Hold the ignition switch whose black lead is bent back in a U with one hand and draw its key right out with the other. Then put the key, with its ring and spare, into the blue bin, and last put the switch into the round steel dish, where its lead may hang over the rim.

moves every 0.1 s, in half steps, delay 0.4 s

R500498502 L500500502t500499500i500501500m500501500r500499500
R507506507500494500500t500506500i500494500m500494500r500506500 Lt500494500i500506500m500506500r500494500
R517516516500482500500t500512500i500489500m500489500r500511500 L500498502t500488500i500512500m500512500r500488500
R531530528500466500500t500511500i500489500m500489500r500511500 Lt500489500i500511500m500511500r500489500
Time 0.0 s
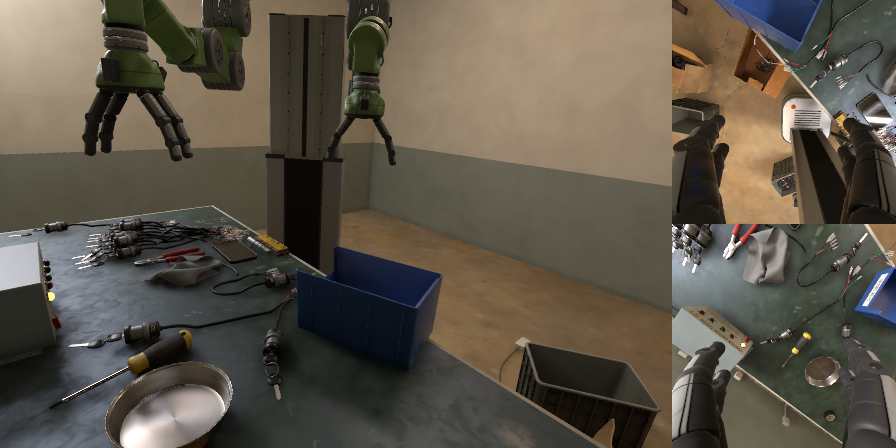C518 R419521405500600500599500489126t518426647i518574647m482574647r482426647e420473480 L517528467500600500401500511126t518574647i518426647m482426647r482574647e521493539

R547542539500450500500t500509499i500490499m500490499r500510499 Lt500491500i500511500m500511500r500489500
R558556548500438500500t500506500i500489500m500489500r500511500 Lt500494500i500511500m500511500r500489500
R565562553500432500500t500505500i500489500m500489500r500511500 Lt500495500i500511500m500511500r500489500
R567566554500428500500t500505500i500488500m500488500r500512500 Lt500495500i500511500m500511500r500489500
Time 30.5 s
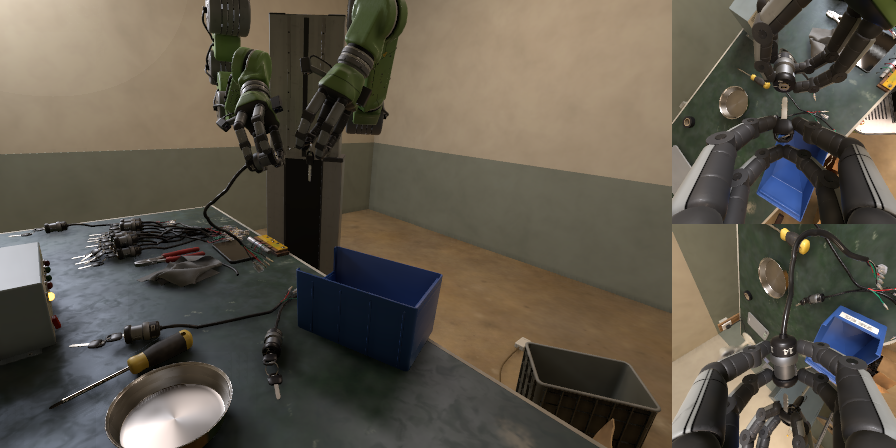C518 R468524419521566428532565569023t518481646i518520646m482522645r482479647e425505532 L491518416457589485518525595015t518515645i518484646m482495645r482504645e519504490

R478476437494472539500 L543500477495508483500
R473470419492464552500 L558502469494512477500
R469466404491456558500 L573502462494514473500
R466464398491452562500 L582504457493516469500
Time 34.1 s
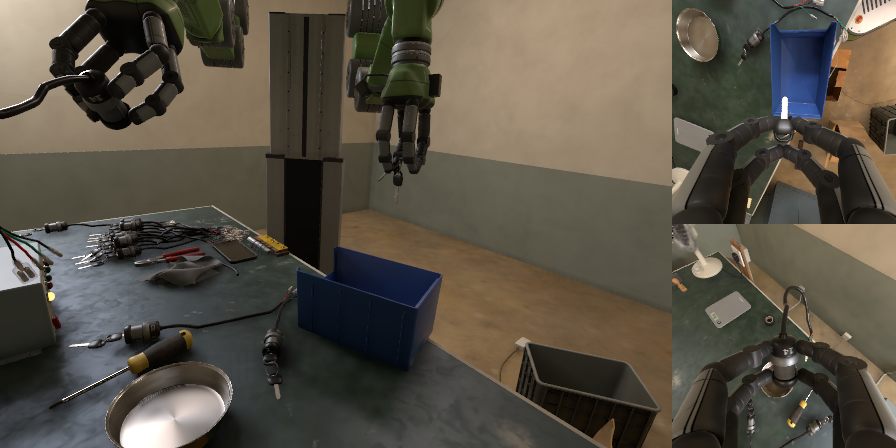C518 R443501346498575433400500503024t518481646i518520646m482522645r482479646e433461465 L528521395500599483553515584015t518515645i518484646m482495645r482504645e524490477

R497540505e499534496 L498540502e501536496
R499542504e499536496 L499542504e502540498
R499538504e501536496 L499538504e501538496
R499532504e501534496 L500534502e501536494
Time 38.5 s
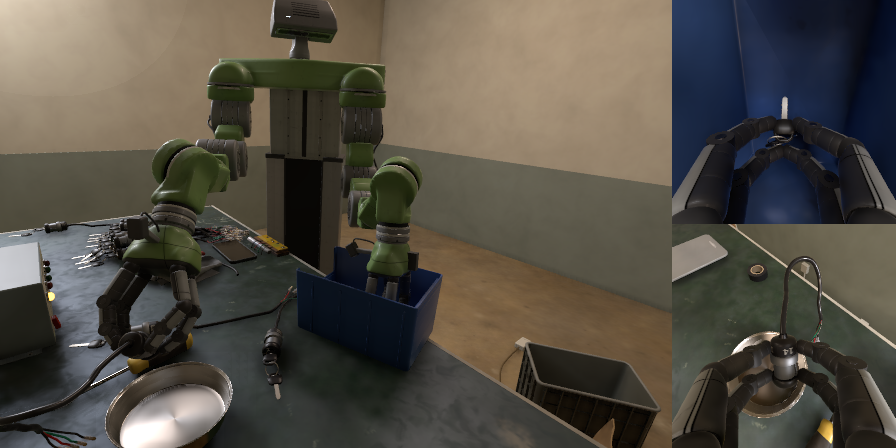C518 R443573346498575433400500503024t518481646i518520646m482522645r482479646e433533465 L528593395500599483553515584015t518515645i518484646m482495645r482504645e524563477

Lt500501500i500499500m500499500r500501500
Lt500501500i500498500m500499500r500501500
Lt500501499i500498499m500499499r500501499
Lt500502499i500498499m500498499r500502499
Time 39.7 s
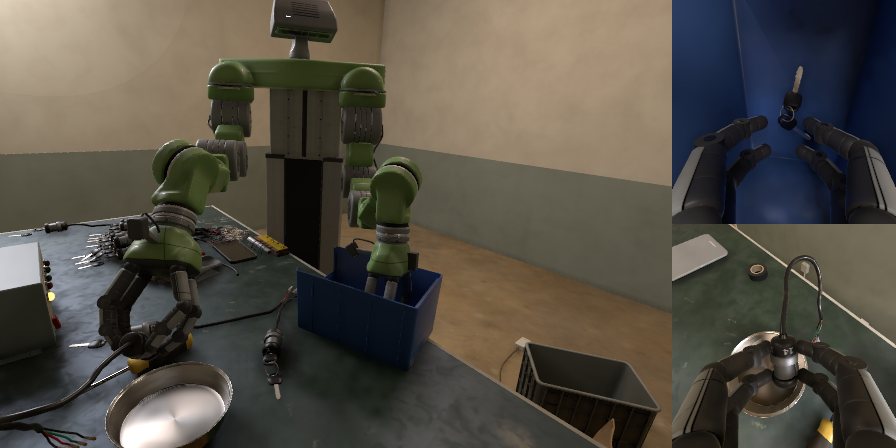C518 R443573346498575433400500503024t518481646i518520646m482522645r482479646e433533465 L528593395500599483553515584038t518528646i518474646m482476646r482523647e524563477

R527556506504490499500 L499412504492500499500
R515556506502494500500 L499402506482500499500
R505544503 L499400506471500498500
R501536504 L499406506465500497500
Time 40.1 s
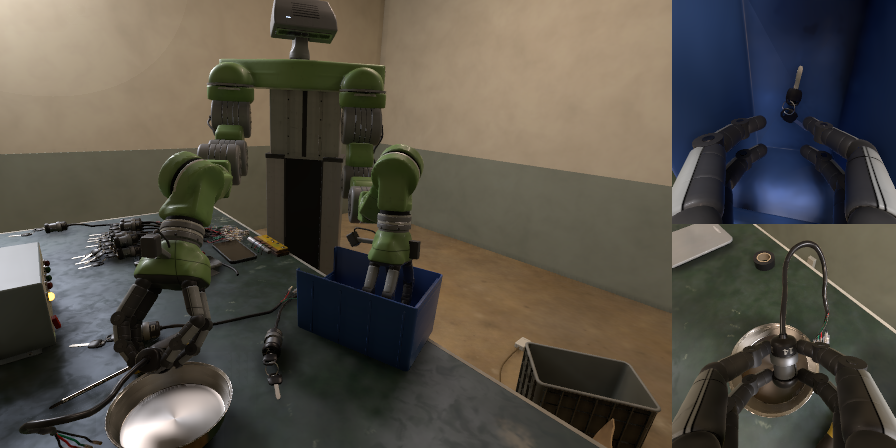C518 R448580347501577436400499498023t518481646i518520646m482522645r482479646e434536464 L528586395500598482553515584040t518528647i518472647m482472647r482528646e524559476

R499522504 L499426506469500499500
R499508504 L499448504477500497500
L498470502486500498500
hold
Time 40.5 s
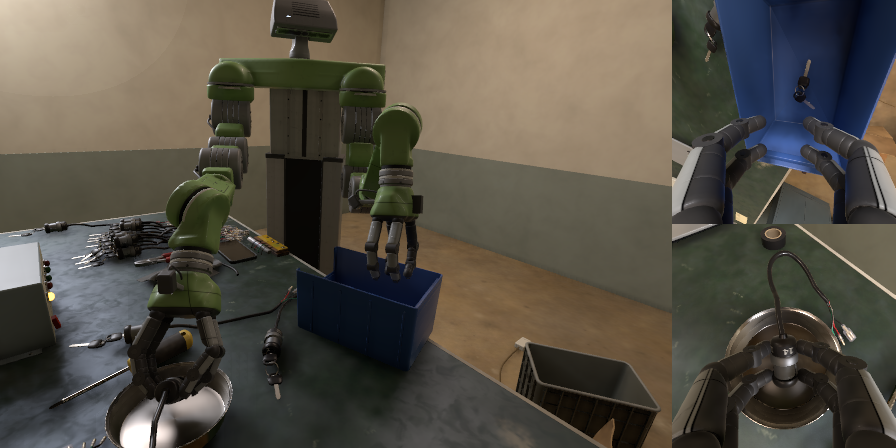C518 R451591347504578437400500494023t518481646i518520646m482522645r482479646e435538463 L529566395501594467553527580040t518528647i518472647m482472647r482528646e524553477

hold
hold
hold
hold
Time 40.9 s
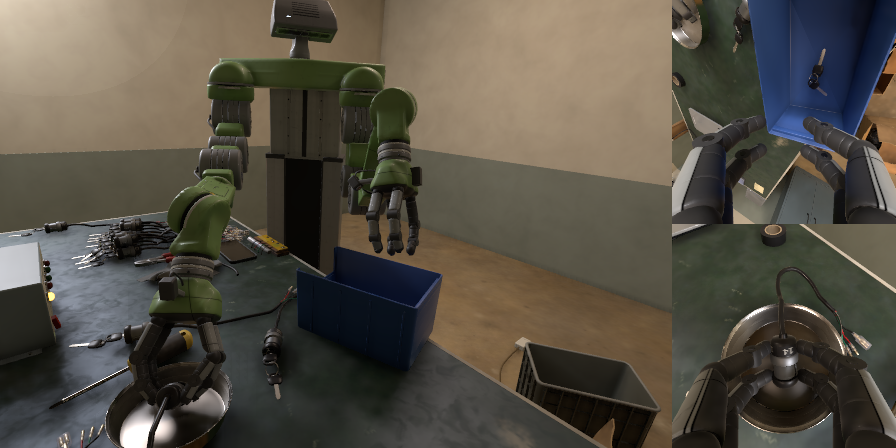C518 R451593347504577437400500494024t518481646i518520646m482522645r482479646e435539463 L528556395502588453554539575040t518528647i518472647m482472647r482528646e524555479

Rt500508497i500489496m500489497r500511496
Rt500502499i500497499m500497499r500503499
Rt500499500i500501500m500501500r500499500
Rt500499500i500501500m500501500r500499500
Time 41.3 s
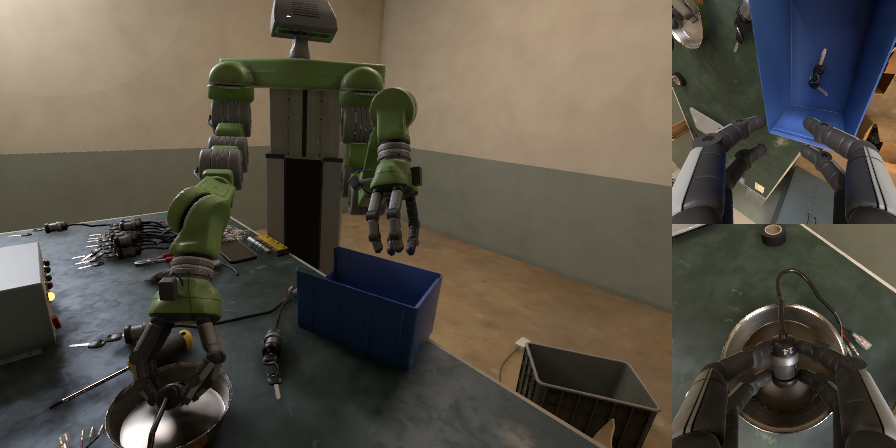C518 R451593347504578437400500494024t518481646i518520646m482522645r482479646e435539463 L528556395502588453554539575040t518528647i518472647m482472647r482528646e524555479

Rt500498500i500501500m500502500r500498500
Rt500498500i500502500m500502500r500498500
Rt500494500i500505500m500505500r500495500
Ri500505500m500505500
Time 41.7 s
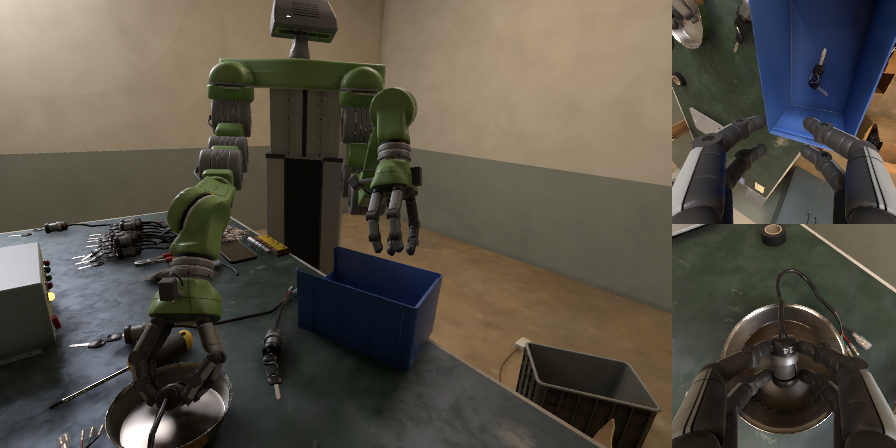C518 R451593347504578437400500494027t519479646i518521646m482524645r482478646e435539463 L528556395502588453554539575040t518528647i518472647m482472647r482528646e524555479

Rt500496500i500504500m500504501
Rm500503501
R497494507t500497500i500503500m500503501r500497501
R498476512
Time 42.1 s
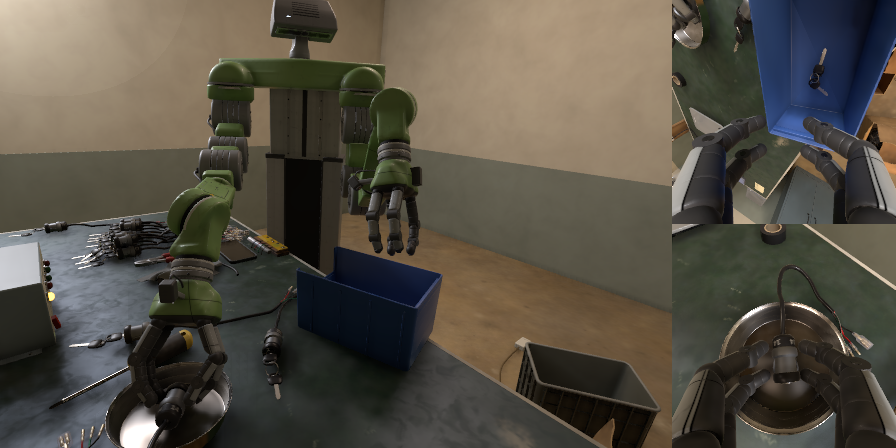C518 R451593347504578437400500494034t519475647i518525646m482527646r482474646e435539463 L528556395502588453554539575040t518528647i518472647m482472647r482528646e524555479

R497454519i500502500
R498426529r500499500
R498410537m500499500
R496400539m500498500
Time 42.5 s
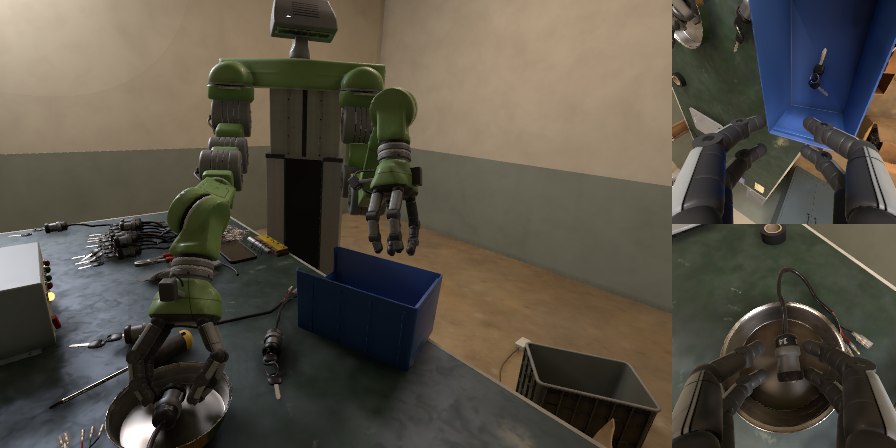C518 R451593347504578437400500494042t519471647i518528646m482532647r482471647e435539463 L528556395502588453554539575040t518528647i518472647m482472647r482528646e524555479

R495402535
R496424527
R499450518
R500476510
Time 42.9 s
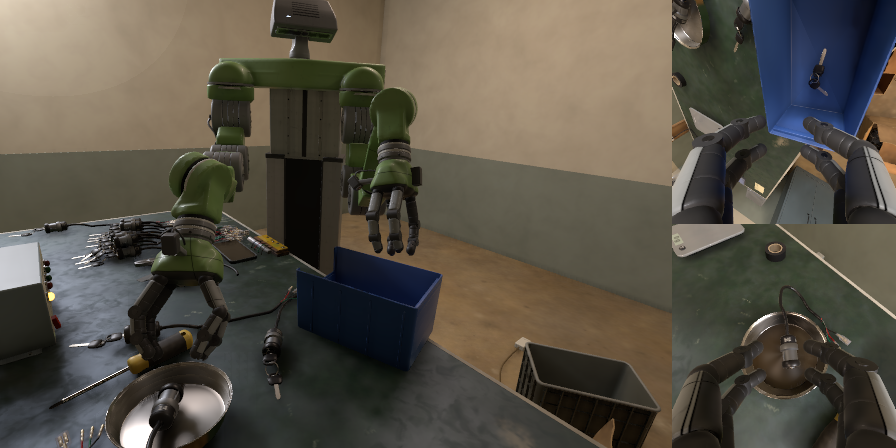C518 R451577353504577437400500494044t519470647i518530646m482532647r482470647e435541468 L528556395502588453554539575040t518528647i518472647m482472647r482528646e524555479

R499490504
hold
hold
hold
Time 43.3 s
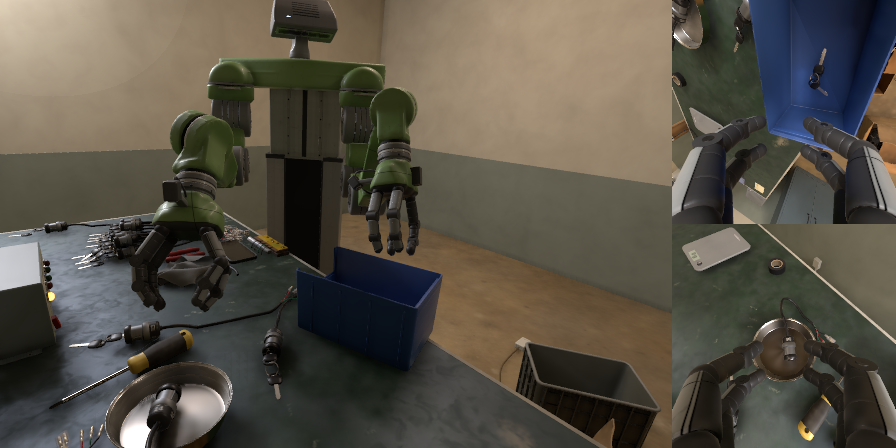C518 R450563358504577437400500494044t519470647i518530646m482530647r482470647e435538470 L528556395502588453554539575040t518528647i518472647m482472647r482528646e524555479

hold
R499498504
hold
hold
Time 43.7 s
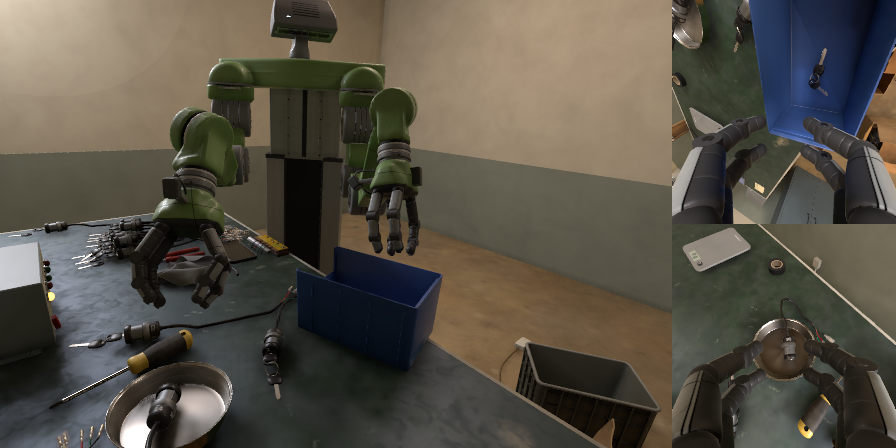C518 R450563358504578437400500494044t519470647i518530646m482530647r482470647e435537470 L528556395502588453554539575040t518528647i518472647m482472647r482528646e523555479

hold
hold
hold
hold
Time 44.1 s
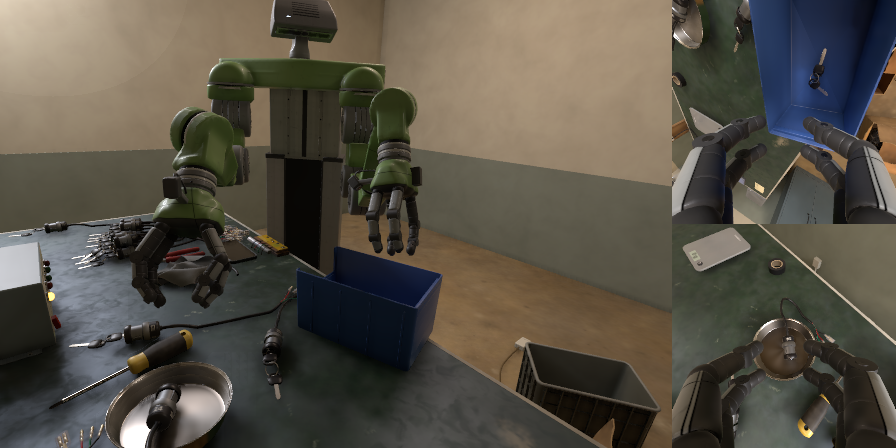C518 R450563358504578437400500494044t519470647i518530646m482530647r482470647e435537471 L528556395502588453554539575040t518528647i518472647m482472647r482528646e524555479

hold
hold
hold
hold
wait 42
done
